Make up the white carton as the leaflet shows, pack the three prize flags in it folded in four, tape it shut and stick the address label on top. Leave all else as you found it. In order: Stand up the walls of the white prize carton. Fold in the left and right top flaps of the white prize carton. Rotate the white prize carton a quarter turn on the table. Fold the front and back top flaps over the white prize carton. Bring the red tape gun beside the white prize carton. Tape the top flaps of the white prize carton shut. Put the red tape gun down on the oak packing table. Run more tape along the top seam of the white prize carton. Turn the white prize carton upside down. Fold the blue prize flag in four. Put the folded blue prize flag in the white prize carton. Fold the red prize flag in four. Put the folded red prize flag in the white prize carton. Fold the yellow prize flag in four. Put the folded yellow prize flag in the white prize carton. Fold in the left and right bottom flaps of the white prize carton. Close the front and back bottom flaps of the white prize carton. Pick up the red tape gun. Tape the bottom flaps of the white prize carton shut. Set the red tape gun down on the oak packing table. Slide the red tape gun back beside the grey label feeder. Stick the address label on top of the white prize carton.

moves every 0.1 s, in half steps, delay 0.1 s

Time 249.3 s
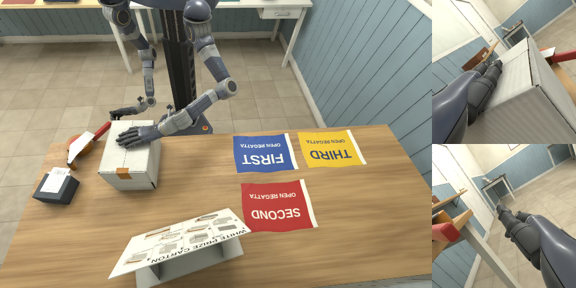C557 R359750443468526409405485528000t564596580i523581605m505584611r486578606l468568591e395702544 L420702378456589488586546524028t551395574i527357596m504347602r482355597l460377585e516679445

R517444499464494502500e482502503
R514458502473496501500e487502503
R510472503480496500500
R504484502 Lt501500499
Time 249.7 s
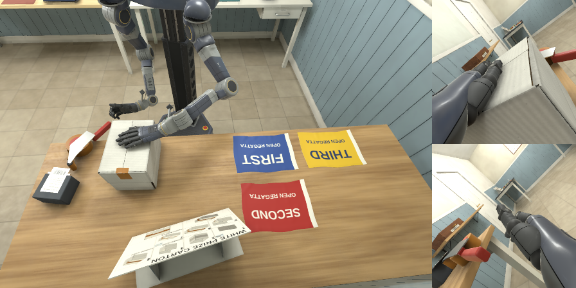C557 R363736442472499404404492528000t564596580i523581605m505584611r486578606l468568591e391702545 L420702378456589488586546524028t551395574i527357596m504347602r482355597l460377585e516679445

R501494502497498500500
hold
Lt501500500
Lt502501501
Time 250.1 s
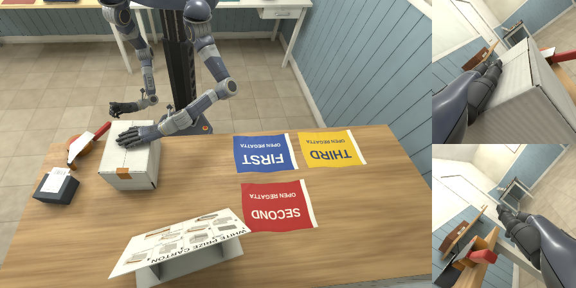C557 R363734442474494404404493527000t564596580i523581605m505584611r486578606l468568591e391702546 L420702378456589488586546524029t552395574i527357596m504347602r482355597l460377585e516679445

Lt501500501
hold
R498500501 Lt498500500
Lt498500500
R498500501
hold
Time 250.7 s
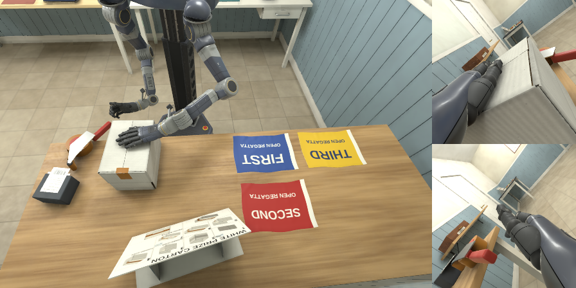C557 R363734442474494404404493527000t564596580i523581605m505584611r486578606l468568591e391702546 L420702378456589488586546524028t551395574i527357596m504347602r482355597l460377585e516679445

hold
Rt501499500
Rt509488507i500503507m500501502
Rt511459526i499511517m500506506r501502504l501502503
Rt492429541i498524517m499511510r501514512l502512511
Rt452412535m499518511r501523514l503526513
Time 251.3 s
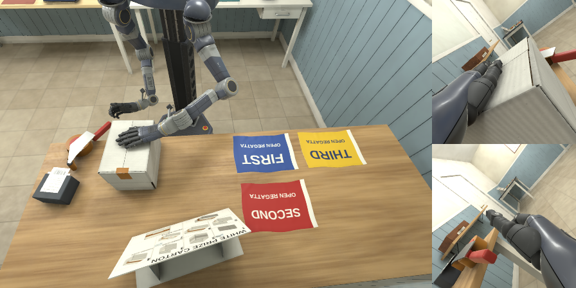C557 R363734442474494404404493527004t575571597i523590619m505589616r487580609l469570594e391702546 L420702378456589488586546524028t551395574i527357596m504347602r482355597l460377585e516679445

Rt444432519i499508503m499512507r500522510l503530506
Rt462462502i500502500m500506503r500511504l502520500
Rt487484497m500504501r500504501l502507499
Rt492494498i500501500r500502500l501501500
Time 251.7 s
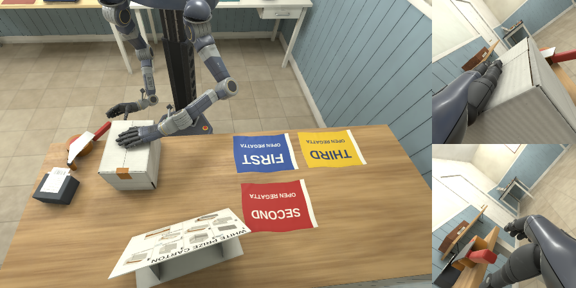C557 R363734442474494404404493527096t521492624i521605624m504603625r487604622l471603603e390702546 L420702378456589488586546524028t551395574i527357596m504347602r482355597l460377585e516679445

Rl501502499
R497500500t496501500i500496501m500499500r500498500l500499500
R494498489t499510502i499492502m500497500l500499501
R489496478t500503501i500497501m500497500
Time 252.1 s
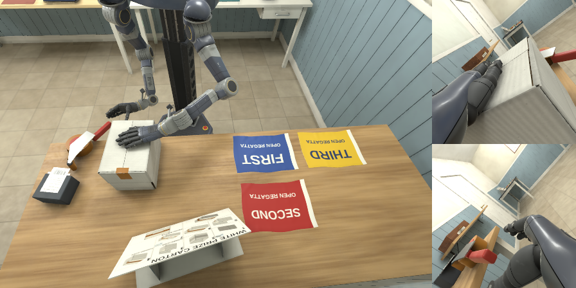C557 R363734441474494404404493527096t515489623i521601626m504606625r487605622l472602603e390702546 L420702378456589488586546524028t551395574i527357596m504347602r482355597l460377585e516679445

R485496474t500503500i500500499m500495500r500496500l500499501
R485498471t500504500i500503498m500495500r500496500l500496502
R487498473m500495500r500496500l500498501
R487498473t500505500i500499498m500495500r500496500l500495502
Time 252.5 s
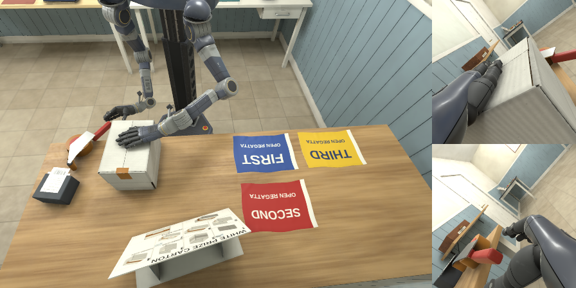C557 R360734435473494404404493527087t515496625i521596627m504600625r487600622l472599605e388704541 L420702378456589488586546524028t551395574i527357596m504347602r482355597l460377585e516679445

R487496473t500504500i500497498m500495500r500496500l500495502
R487496473t500504500i500506498m500495500r500492500l500495502
R487496473t500504500i500510499m500495500r500496500l500495502
R487496473t500504500m500495500r500496500l500493502
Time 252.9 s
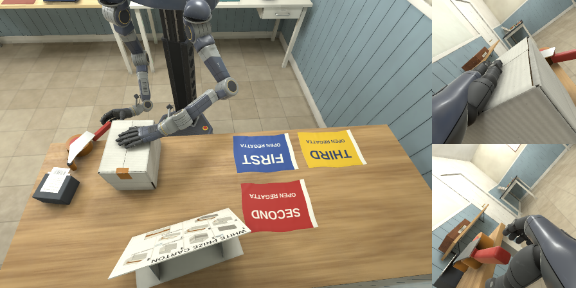C557 R357733428474494404404493527080t515501625i521599625m504594625r487593622l472594607e385705536 L420702378456589488586546524028t551395574i527357596m504347602r482355597l460377585e516679445

R485498474t500504500m500495500r500495500
R488498474t500504500m500495500r500491500l500493501
R488496474t500504500m500495500r500495500
R487496473t500507500m500492500r500495500l500494500
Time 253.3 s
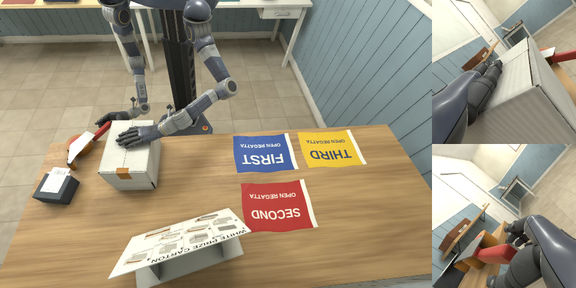C557 R354733422474494404404493527074t515506625i521604625m504587625r487586622l472585609e381707530 L420702378456589488586546524028t551395574i527357596m504347602r482355597l460377585e516679445

R487496473t500509500m500495500r500495500
R486496475t500503500m500495500r500495500
R492498486t500503500m500496500r500496500
Ri500499501m500499500r500507500l500506501
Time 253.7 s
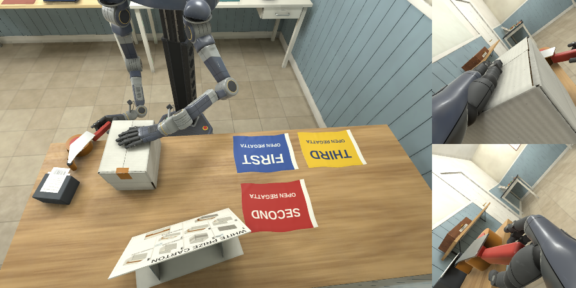C557 R351732416474494404404493527064t516513625i521604625m504580625r487580622l472581609e377707524 L420702378456589488586546524028t551395574i527357596m504347602r482355597l460377585e516679445

Rt500514498i500492502m500497499r500507500l500508500
Rt499502500i500494500m500499500r500497500l501497500
Ri500489500r500495500l501497499
Ri500492499r500495500l500497499
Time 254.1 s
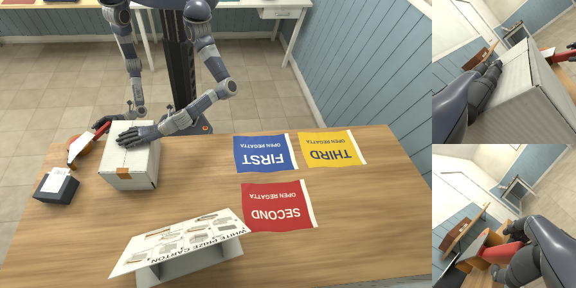C557 R351732415474494404404493527052t515520624i521596626m504578625r487582622l473583610e377707523 L420702378456589488586546524028t551395574i527357596m504347602r482355597l460377585e516679445

Ri500490499r500498500l500498500
Ri500489500l500498500
Rt501503499i500499500m500499500
Rt502518497i500494500m500494499r500498500l500498500
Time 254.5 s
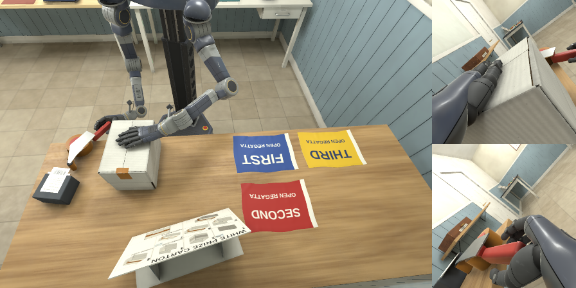C557 R351732415474494404404493527049t515516625i520583625m504578625r487579622l473580609e377707523 L420702378456589488586546524028t551395574i527357596m504347602r482355597l460377585e516679445

R500500500497504500500t500501500m500499500
R500500500497510500500m500499500r500497500l500498500
R500500500499512498500t499492501i501495500
R501500502500514500500t500498500i501499500
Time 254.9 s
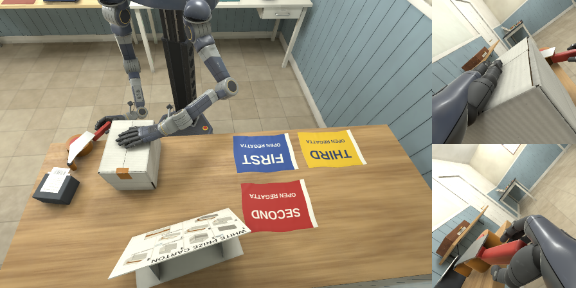C557 R351732415469493405405494531042t515520624i520578625m504575625r487576622l473578609e375707520 L420703378456589488586546524028t551395574i527357596m504347602r482355597l460377585e516679445

R500500497500510500500t500501500r500499500l500498500
R497498492t501507499i500498500m500499500r500498500l500497500
R494498492t500501500i500496500m500498500l500498500
R494498492t500506499r500498500l500498500
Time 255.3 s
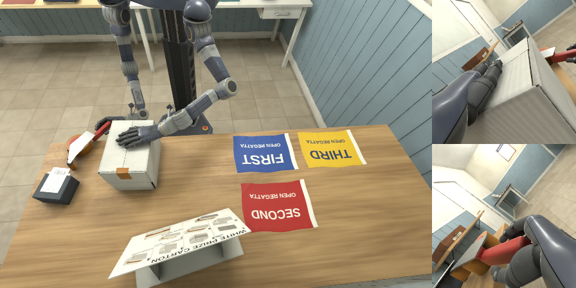C557 R351732414464493407407494537038t515522624i521576625m504575625r488575622l472576609e372707515 L420702378456589488586546524028t551395574i527357596m504347602r482355597l460377585e516679445

R496498491t501513497i499493499m500496499
R496498491t500502500i500498500m500499500
R495498494t500506499i500495499m500497500
Rt499490502i500502501m500501501
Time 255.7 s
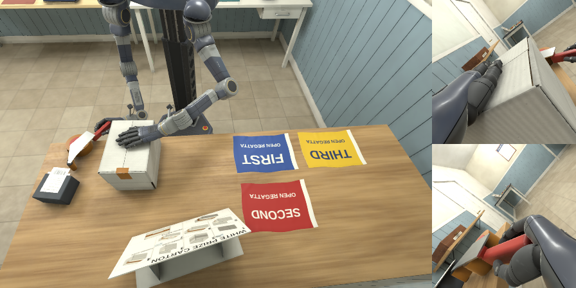C557 R350732412464493407407494537027t516529623i521570625m504572625r488573622l472575609e372706513 L420702378456589488586546524028t551395574i527357596m504347602r482355597l460377585e516679445

Rt500493502
Rt500492501
Rt500499500i500499500m500499500r500498500l500499500
R499498498i500499500
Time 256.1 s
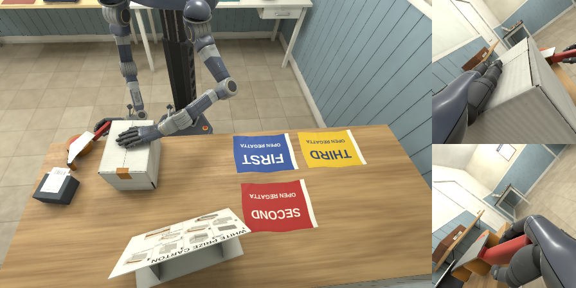C557 R350732412464493407407494537036t515522624i521572626m504572625r488573622l472575609e371706512 L420702378456589488586546524028t551395574i527357596m504347602r482355597l460377585e516679445

R498498497
R496498495
hold
hold
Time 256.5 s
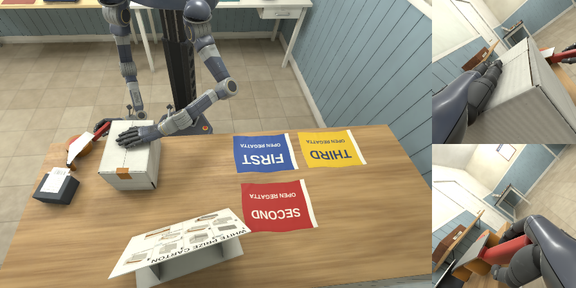C557 R349732411464493407407494537034t515522624i521571626m504571625r488571622l472574609e371706511 L420702378456589488586546524028t551395574i527357596m504347602r482355597l460377585e516679445

Ri500498500m500499500r500498500l500499500
Rt500504500i500494500m500495500r500494500l500495500
Ri500494500l500495500
Rt500504500i500494500m500495500r500494500l500495500
Rt500498500i500494500m500495500r500494500l500495500
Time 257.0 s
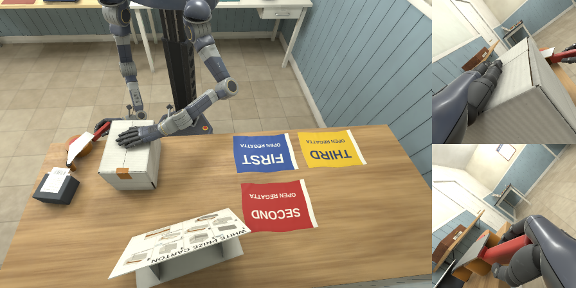C557 R349732411464493407407494537026t515526624i521566626m504566625r488566622l472569609e371706511 L420702378456589488586546524028t551395574i527357596m504347602r482355597l460377585e516679445

Ri500498499m500495500r500494500l500495500
Rt500501500i500497499m500500499r500495500l500493500
R501500502500500500500t501518496i500491497m500498499
Rt503532489i499483495m500494497 Lt501500499
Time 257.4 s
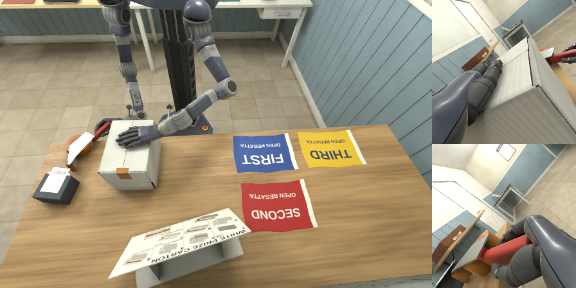C557 R349732411463493407407494537024t515525624i521564626m504564625r488559622l472562609e371706511 L420702378456589488586546524028t551395574i527357596m504347602r482355597l460377585e516679445

Rt504535484i499478491m500489495
Rt504532485i499478491 Lt501500500
Rt504533485i499476490m501488495r500498500l500498500
hold
Lt499500500
Rm500488496
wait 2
R498498501500500503500 Lt501500501
